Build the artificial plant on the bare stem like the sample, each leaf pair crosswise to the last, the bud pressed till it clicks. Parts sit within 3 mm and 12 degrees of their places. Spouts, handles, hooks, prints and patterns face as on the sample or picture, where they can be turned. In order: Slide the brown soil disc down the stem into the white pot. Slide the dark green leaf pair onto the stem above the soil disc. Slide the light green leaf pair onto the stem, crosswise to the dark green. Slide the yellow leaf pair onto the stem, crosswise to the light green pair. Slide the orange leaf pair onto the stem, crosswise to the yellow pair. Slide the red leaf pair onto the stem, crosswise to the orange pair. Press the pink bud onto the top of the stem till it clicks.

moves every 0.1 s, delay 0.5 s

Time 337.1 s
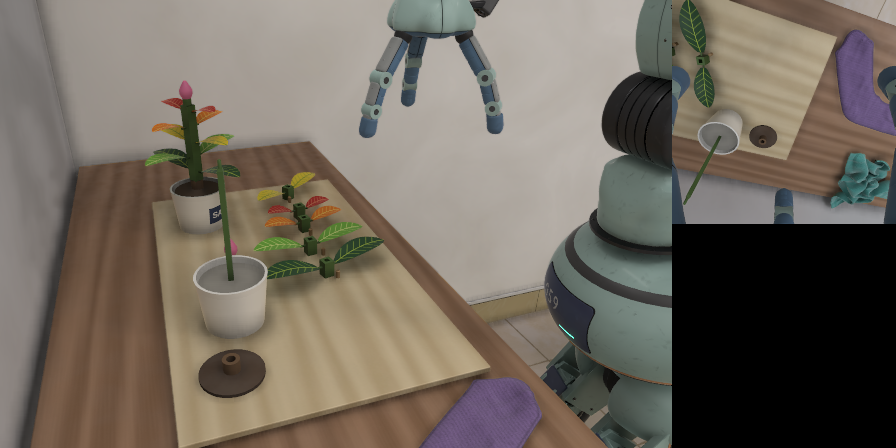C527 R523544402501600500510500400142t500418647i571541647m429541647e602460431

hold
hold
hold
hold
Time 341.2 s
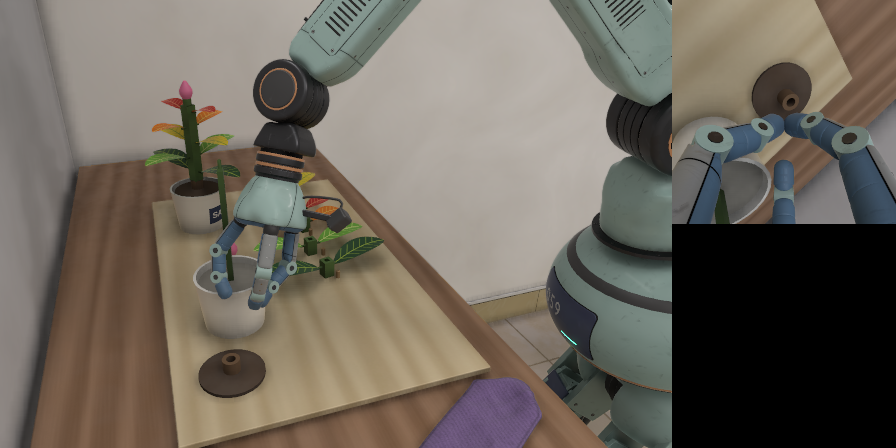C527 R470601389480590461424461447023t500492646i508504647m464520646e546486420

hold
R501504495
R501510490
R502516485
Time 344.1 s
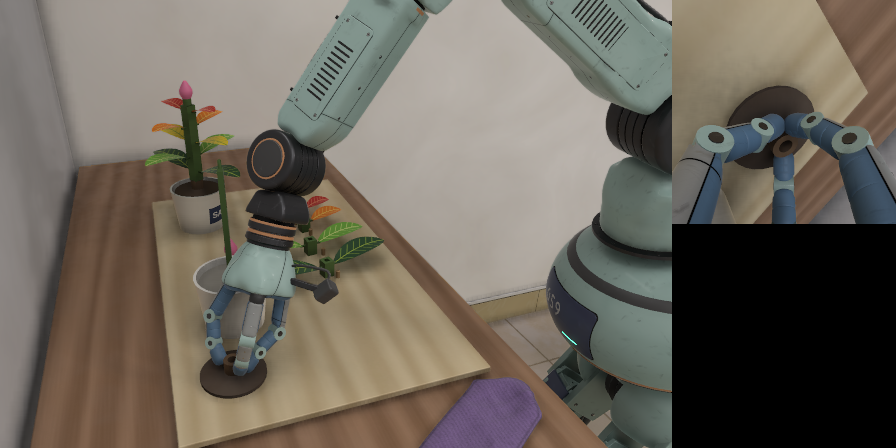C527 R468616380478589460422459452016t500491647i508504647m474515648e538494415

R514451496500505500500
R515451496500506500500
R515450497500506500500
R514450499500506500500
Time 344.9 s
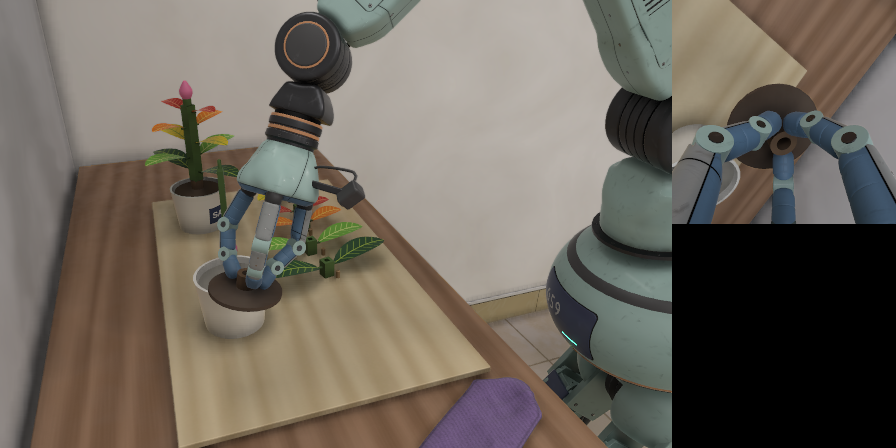C527 R476581378473589463418459460016t500489649i508503647m475514647e559475418

R484472540500503500500
R479479543500502500500
R477485544
R476489544500501500500
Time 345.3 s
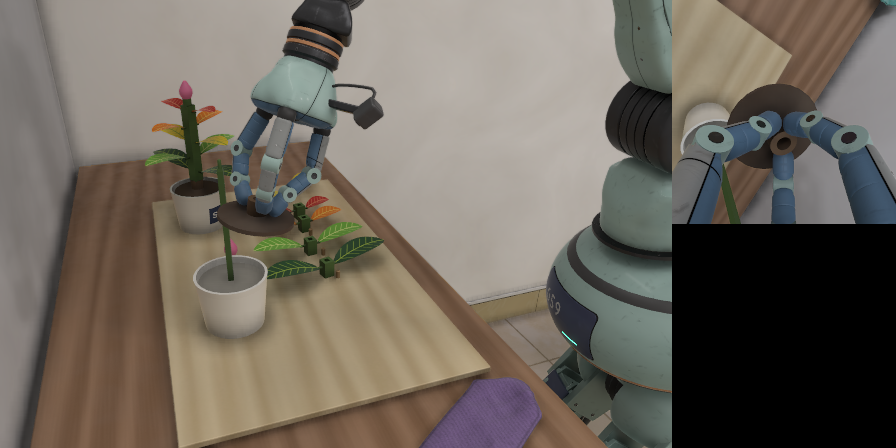C527 R478557384469589466415458469016t500489649i508503647m475514647e576466422

R478492542
R480495537500501500500
R485496527
R490497518501501500500
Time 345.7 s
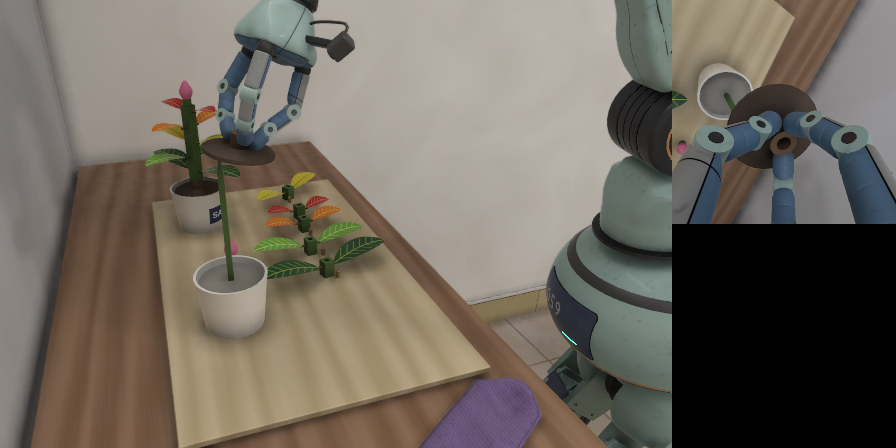C527 R470547402468589466414458472016t500489649i508503647m475514647e573467426

R495498509
R499500503
hold
hold
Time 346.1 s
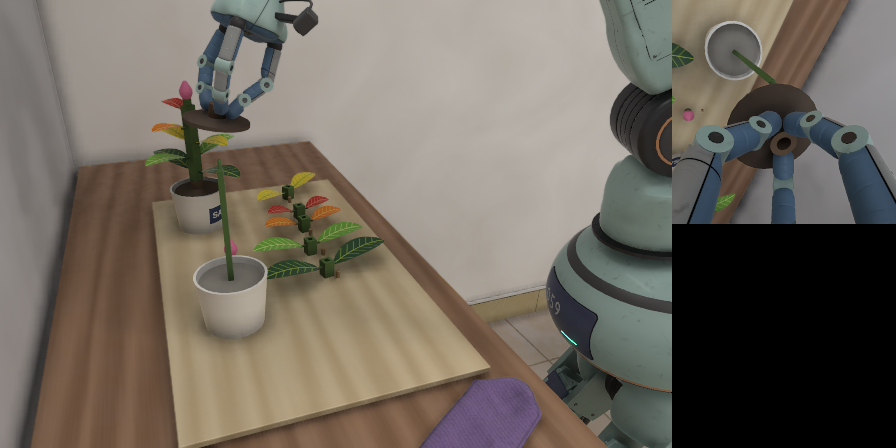C527 R461544418468589466413458474016t500489649i508503647m475514647e566471430

R502505491501500498500
R504510483501500495500
R505514476501500492500
R505516474502500491500
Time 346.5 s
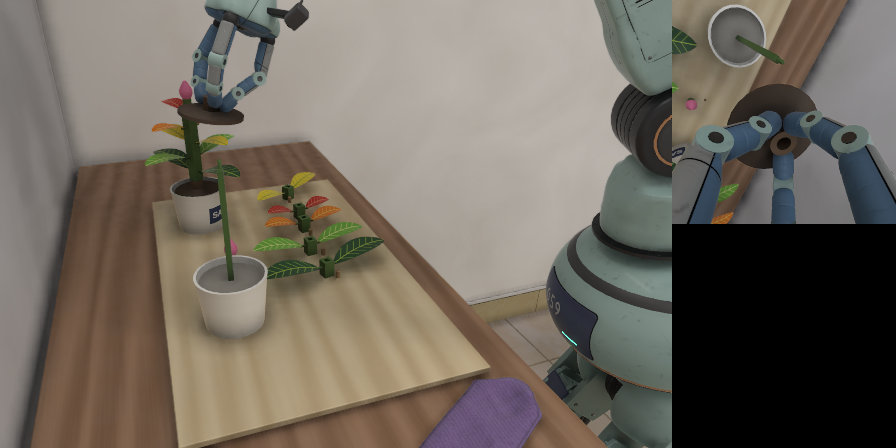C527 R460544420468589467413459474016t500489649i508503647m475514647e565471431

R504516478502500492500
R504515484501500494500
R502514492
R501514498
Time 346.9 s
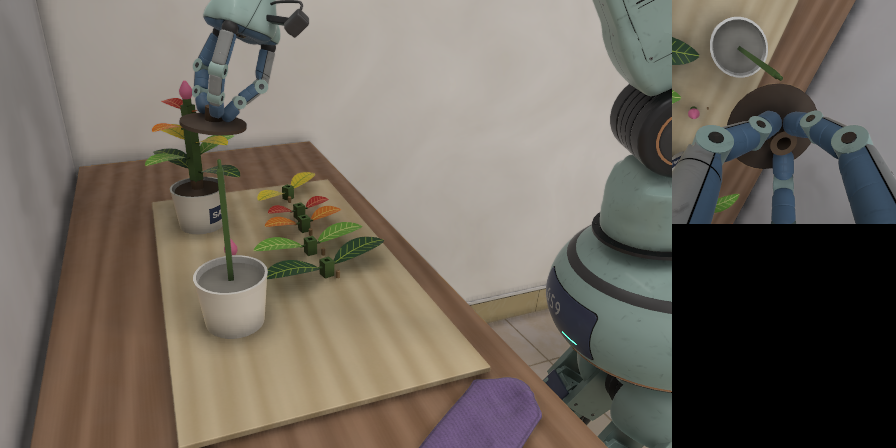C527 R461547416472591468411463473016t500489649i508503647m475514647e564472430

R500517500499500501500
R500521501498500502500
R501528501496500503500
R501535501495500505500
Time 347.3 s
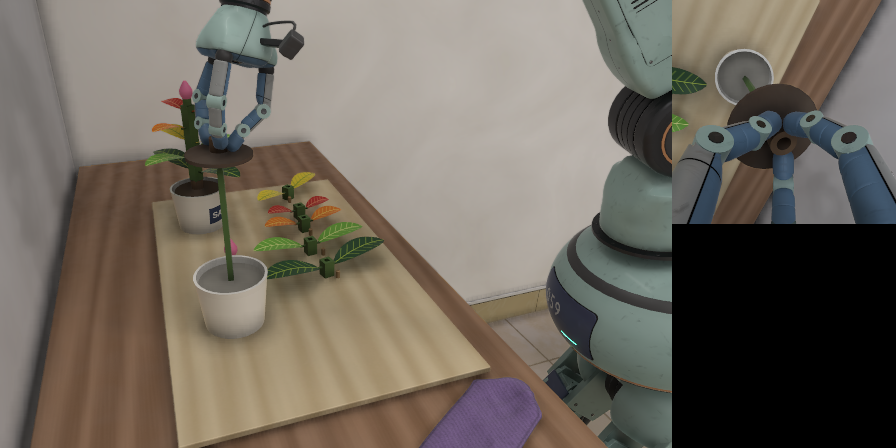C527 R463554407482594471408473473016t500489649i508503647m475514647e559475426

R501538501495500505500
R501539501495500504500
R500541501t500505496i498501499
R500542500499500501500i497501498
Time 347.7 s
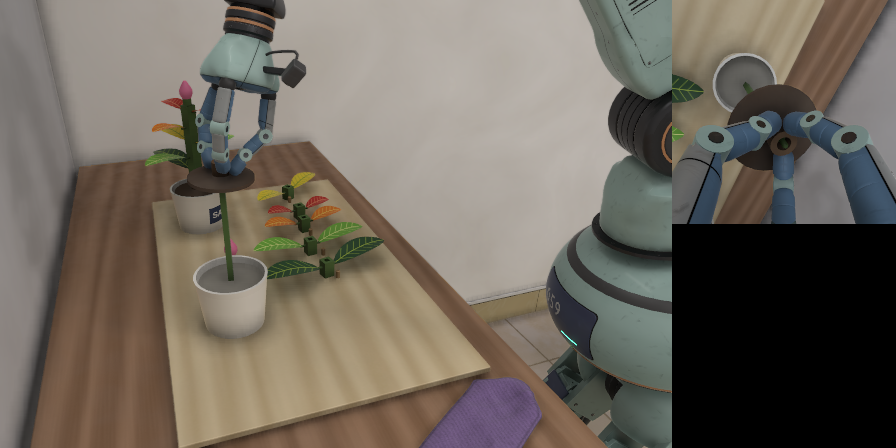C527 R463562407480593469408471473016t500489649i508503647m475514647e558475427

R500540500t500506496i496501498
R500536500t500506496i495501498
R500526500t500506497i495499498
R500517500t500505498
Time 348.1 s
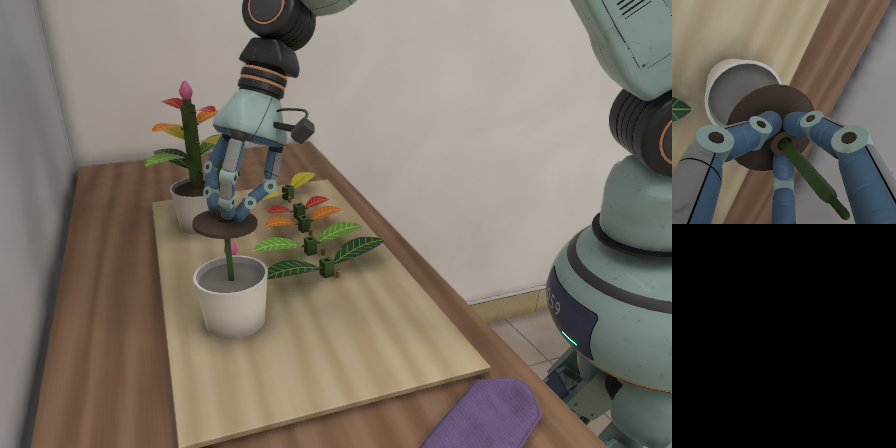C527 R464579407475589462410464475016t500489649i508504647m475514647e555477428

R500508500
hold
hold
hold
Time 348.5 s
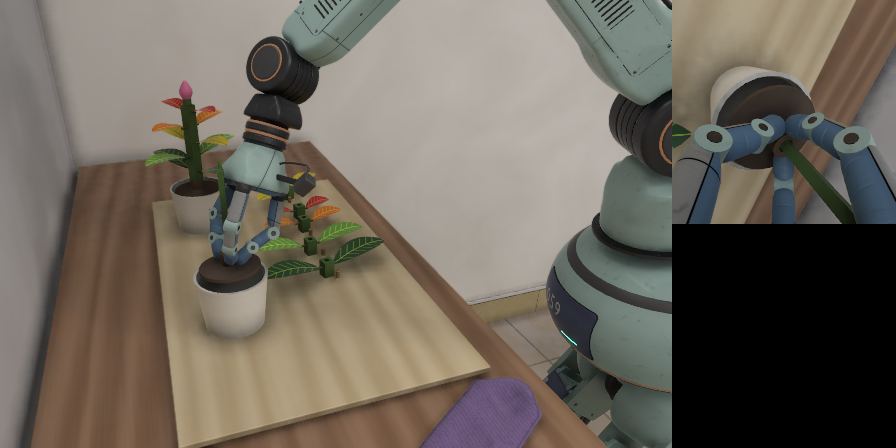C527 R464596407474589461410463475014t500493645i507506646m474515647e546484429

Rt500498502i500497500m495503500
Rt500497502i500495500
Rt500497502i500494500m495503500
Rt500499501i499497500m495503500
Rt500501500i499500500
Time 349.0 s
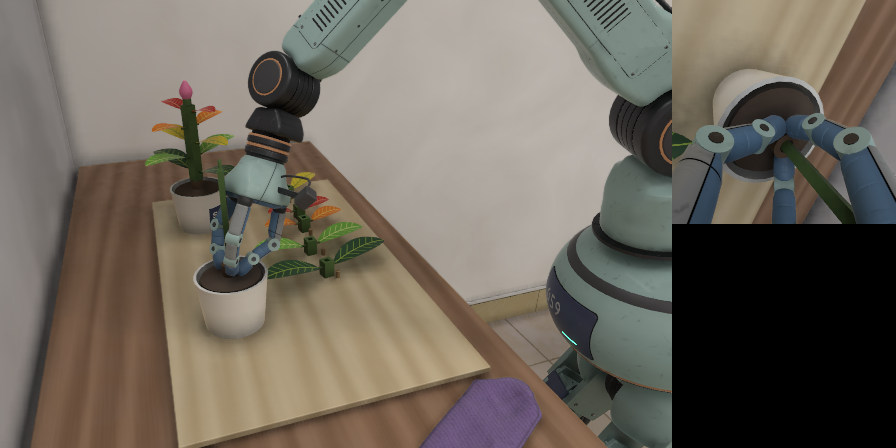C527 R464598407474589461410463475014t500493646i507506646m474515647e545485429

Rt500503498i499502499
hold
Rm499500499
Rt500501500
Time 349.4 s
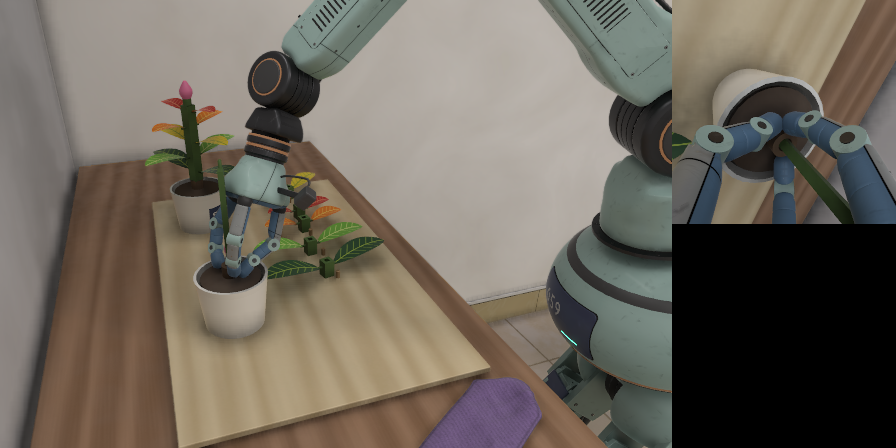C527 R464598407474589461410463476019t500490648i508502647m469518647e545485429

hold
hold
R504494502
R509487506
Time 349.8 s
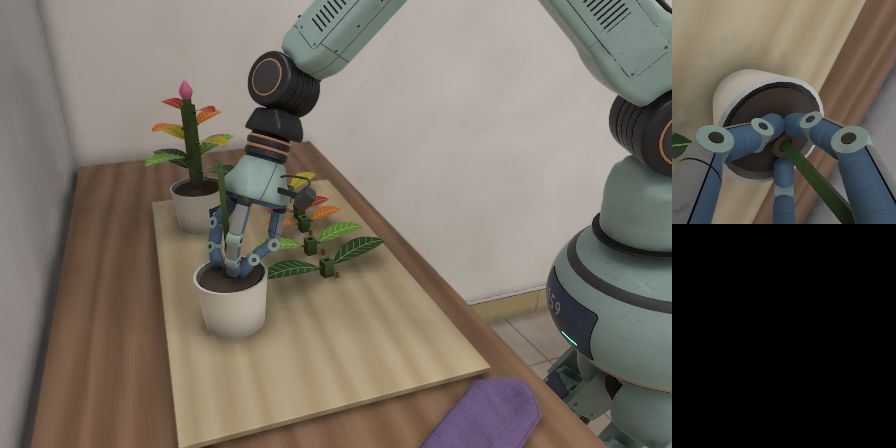C527 R464598407474589461410463476021t500492647i507504647m467519647e545485429

R516481513
R521480521501501500500
R527488528501504501500
R533500532501507502500
R535510533502509502500
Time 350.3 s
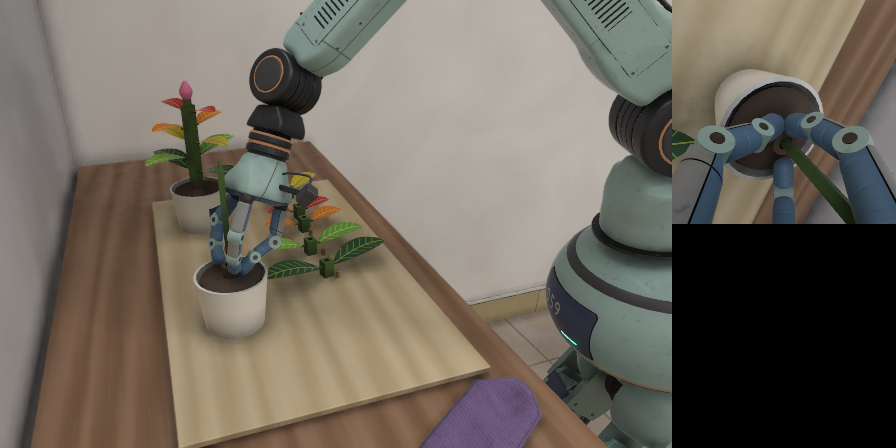C527 R465596408474588461410463476021t500492647i507504647m466519647e548483429

R535515532502509501500
R534517531502509501500
R533518531502510501500
R531517528502509501500
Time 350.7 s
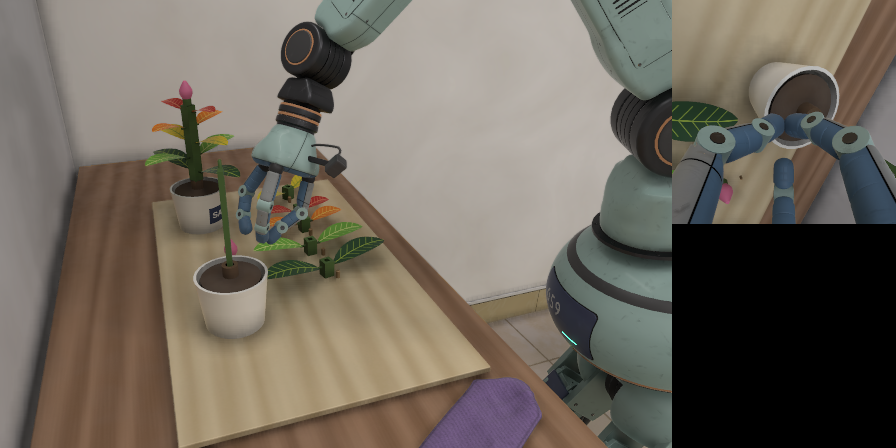C527 R477591420470588464410461481021t500492647i507504647m466519647e558475432

R527514524502507501500
R520511518502505501500
R513507512502504501500
R506504506501502500500
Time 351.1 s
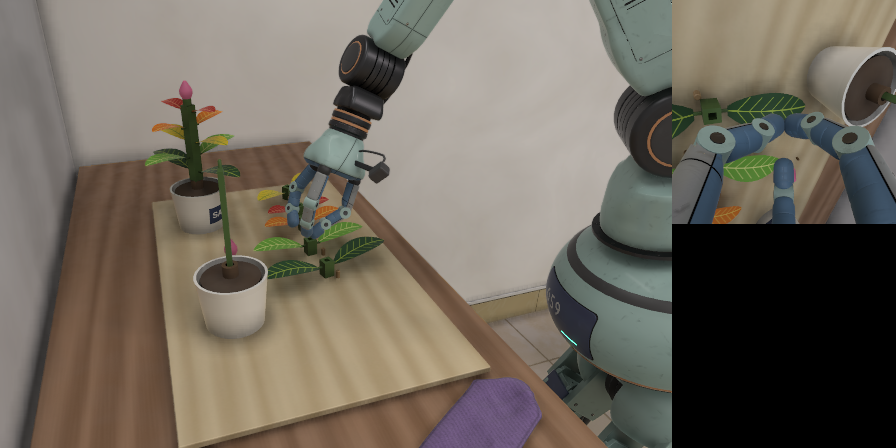C527 R491598434463588471409459493021t500492647i507504647m466519647e564472436

hold
hold
hold
R497507494
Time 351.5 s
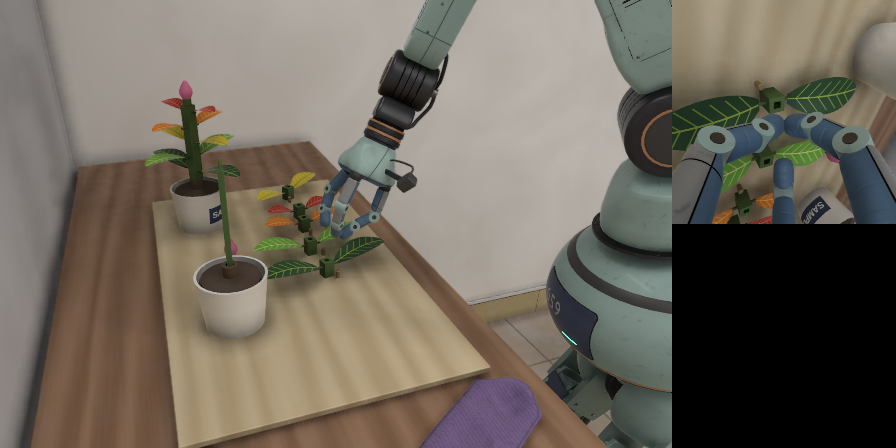C527 R501602442459588476409458500021t500492647i507504647m466519647e566472439

R494515489
R491522485
R490524486
R493522492
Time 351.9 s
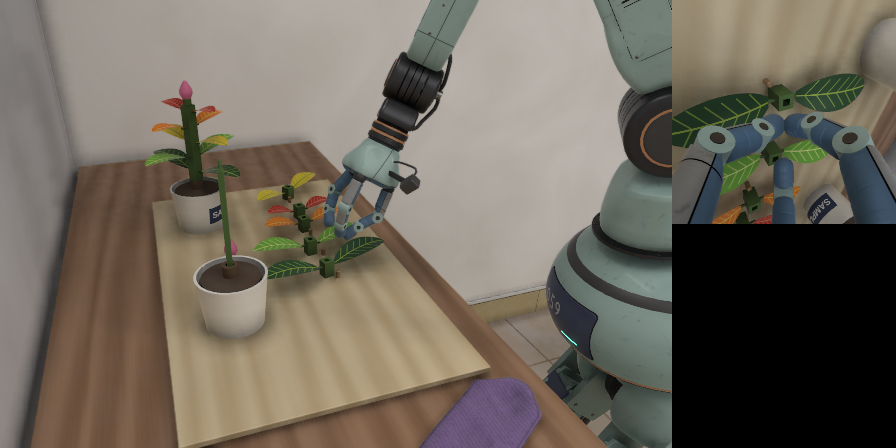C527 R501603443459588477409458500021t500492647i507504647m466519647e565472439

R496516498
R499509500
R500503500
Rt500497501
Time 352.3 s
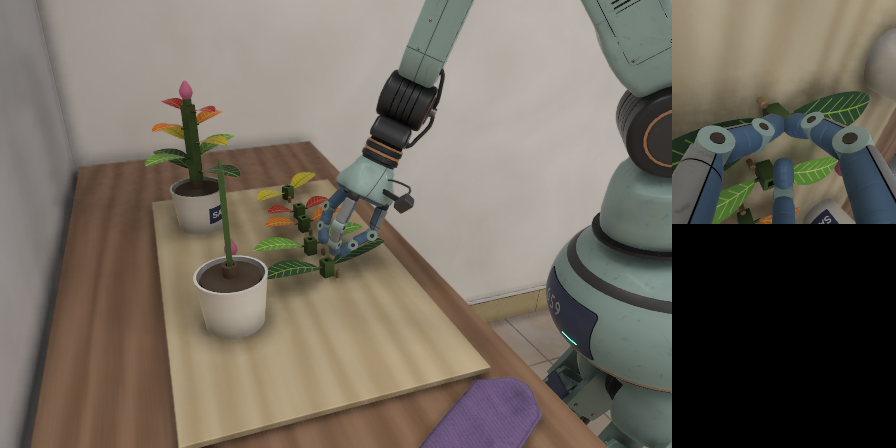C527 R498611437459588477409458500021t500492647i507504647m466519647e557477439

Rt500495501
Rt500494502m504498501
Rt500493502
Rt500492503
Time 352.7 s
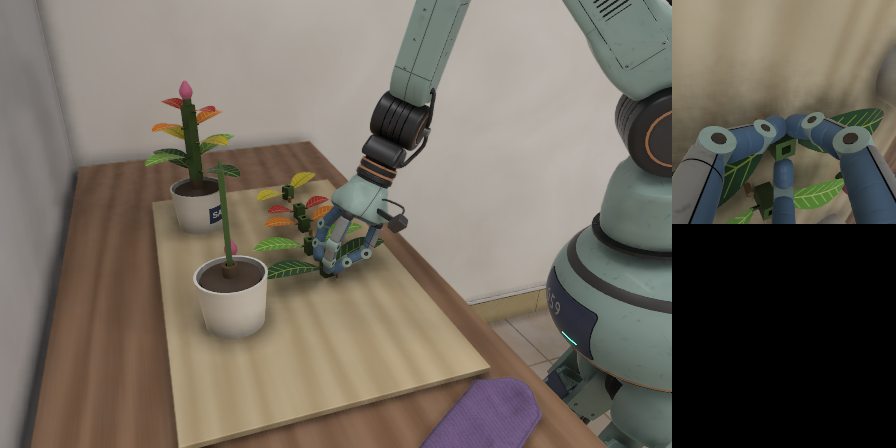C527 R496616437459588477409458500020t500494646i507505647m466519647e553480439

Rt500492504m505498500
Rt500493503m505497500
Rt500495503m505497500
Rm505497500
Rt500496503m505497499
hold
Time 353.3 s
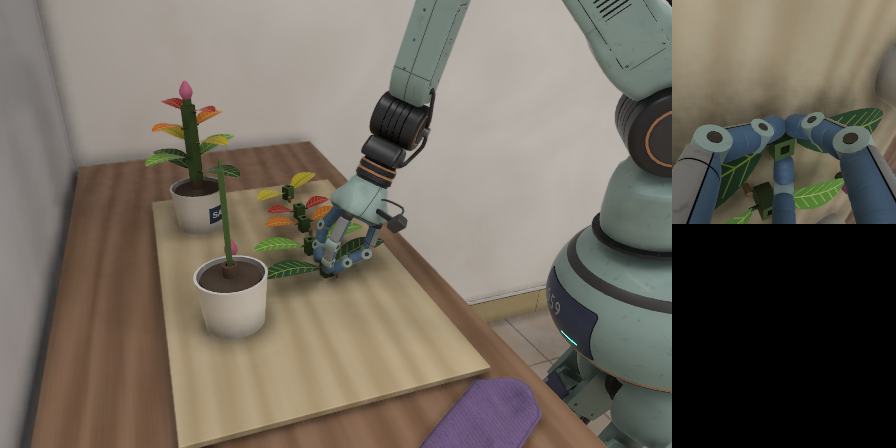C527 R496616437459588477409458500018t500492646i507505647m470517647e553480439

Rt500495503m506496498
Rt500493503m506496498
Rt500492503m507496498
Rt500491503
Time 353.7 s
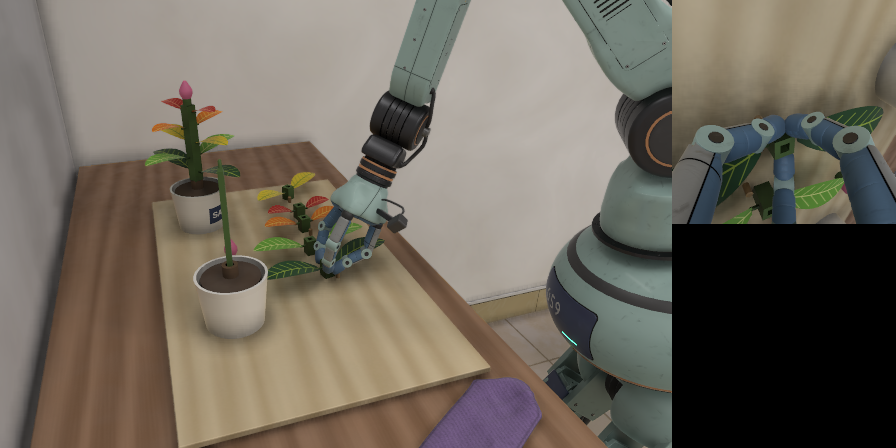C527 R496615437459588477409458500013t500493646i507505647m475514647e553480439

Rm507496498
hold
Rt500492503i499500500m506495498
hold
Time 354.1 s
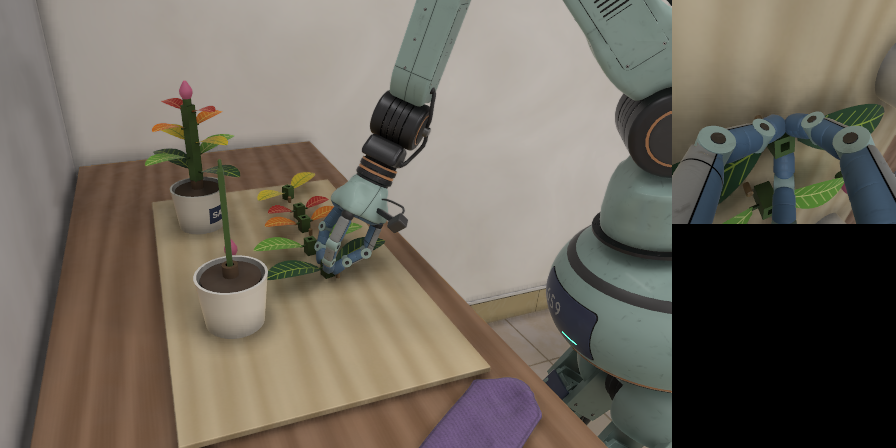C527 R496615437459588477409458500012t500493647i508505647m477513647e553480439

R502495501i498500500
R502485501i497500499
R500472501500498500500t500497502i495501499m506497498
R498462501500496500500t500505499i494502498m505500498
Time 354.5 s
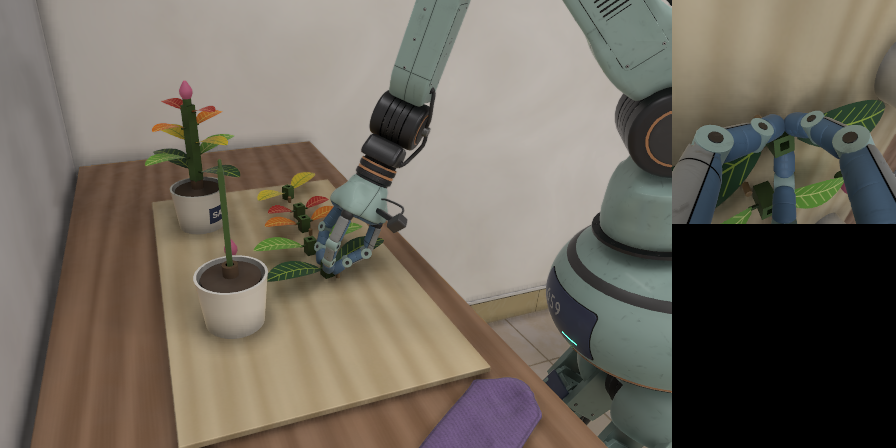C527 R496615437459588477409458500012t500492646i508504647m478513647e553480439

R496456503500492500500t500508497i493503497m504502498
R494453505499488499500t500511495m504503498
R493450506499485499500
R493450507500483499500
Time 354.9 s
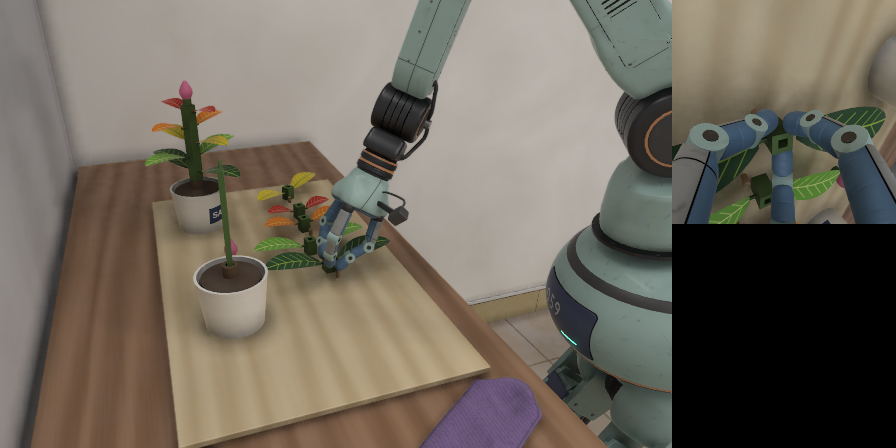C527 R496609437459588476409458499016t500485649i508503647m479511647e559476438

R492451506500482499500t500498501i501497500m502497500
R491453505500482499500i502494500m502494500
R488457500500482499500i501494500m501493500
R484462495499482500500m502493500
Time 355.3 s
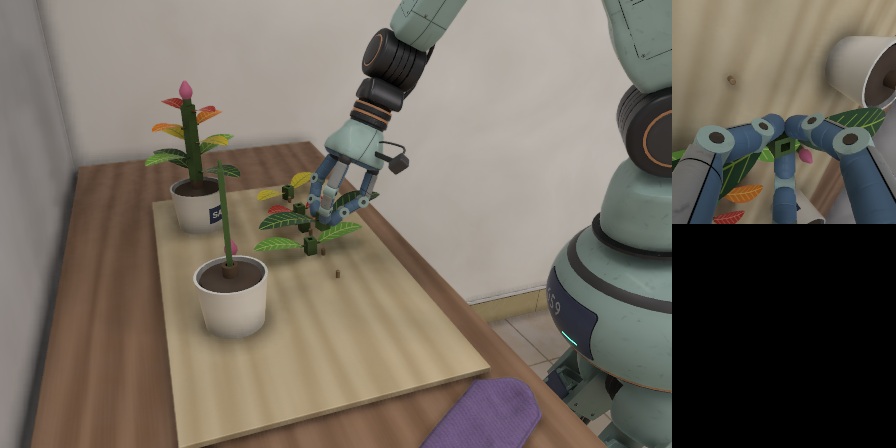C527 R494588438464588469411458484012t500494646i506506646m477515647e571469436

R481468488499482500500t500501499i499500500m504495499
R477472483499482500500t500503498i499501500m507497498
R474477478499482500500
R472481474499482500500
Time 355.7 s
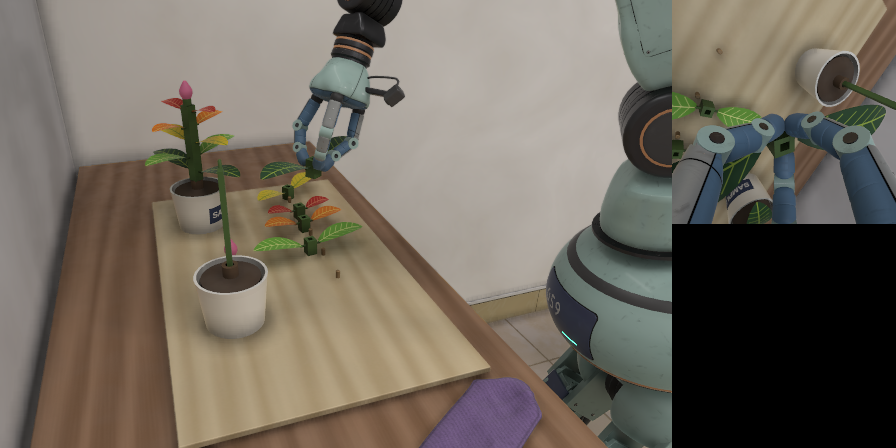C527 R490568440475589461417459461013t500491647i508503647m477512647e575467435

R470485470499482500500t500502499i498502499m502503499
R468489467499483500500t500503499m501505499
R469493467499484500500t500504499i497503499m501506499
R471495468499486500500i497502499m502504499
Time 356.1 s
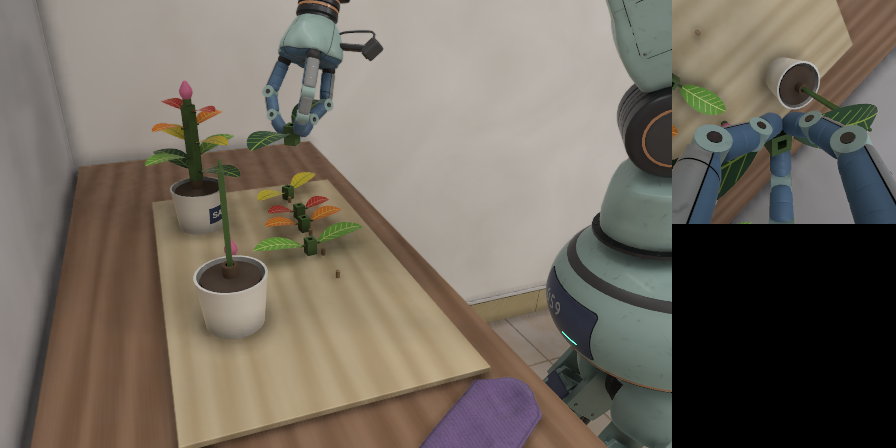C527 R481555433487588455431459440013t500491647i508503647m477511648e568470436

R477497474499489500500t500501500i496501498m504499498
R485499483500493500500t500499500i496498498m505494498
R492499491500496501500
hold
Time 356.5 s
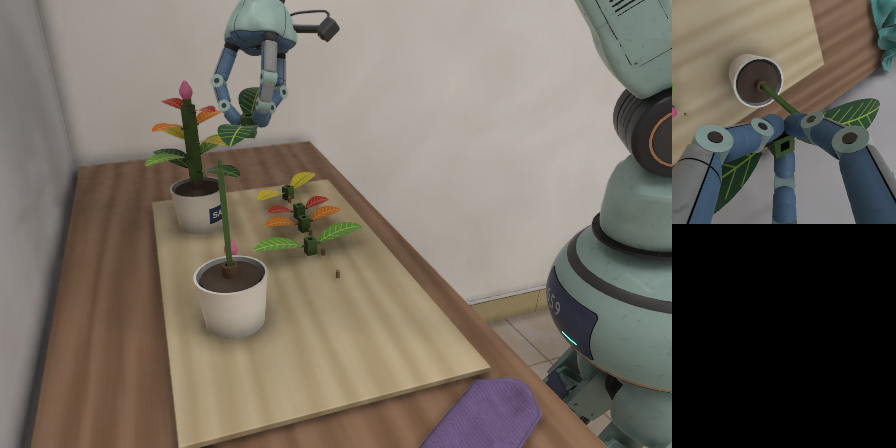C527 R470550421498588453446459426013t500492646i508505647m477515647e557476435

R500500500499500500500i500499500m502498500
Ri500498500m504497500
hold
R503503498501499499500i499498500m504496499
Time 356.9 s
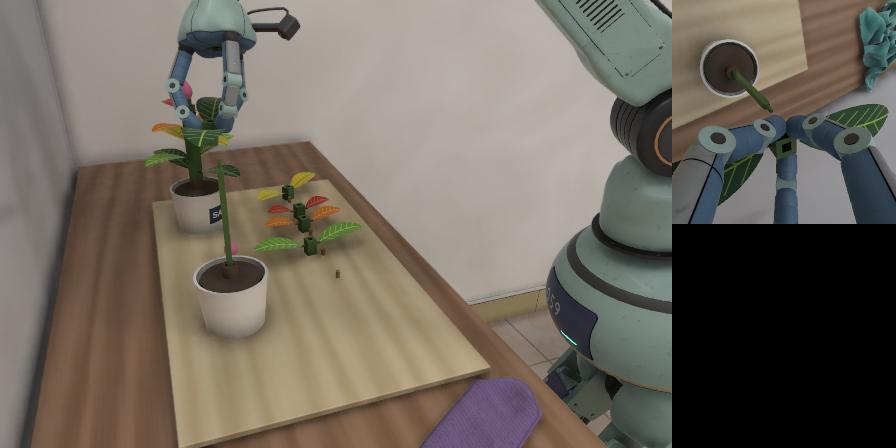C527 R461549411506588453457460419013t500493646i507506646m477515647e545486432

R507508496503498497500t500501500i498498500m505496498
R507511496503498497500i497499499
R504511497
R502511499501499499500
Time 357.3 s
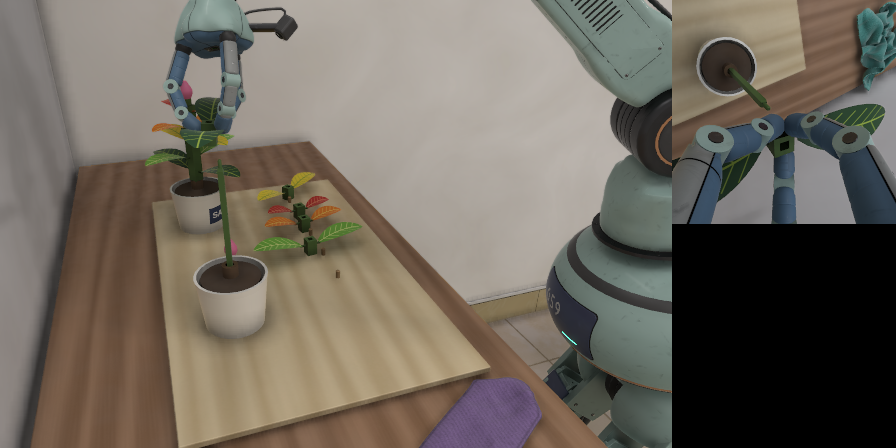C527 R461549411506588452458459419013t500491647i508504647m477513648e544487432

R501510500
R500508500
R500507500
R500509500
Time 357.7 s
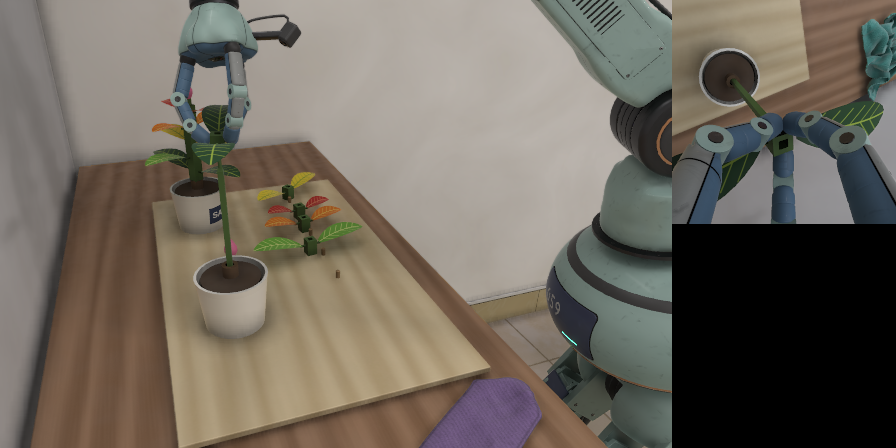C527 R464553409510589456459463417013t500491647i508503647m478512647e544487431

R500511500
R500518500
R500527500
R501533500499500500500
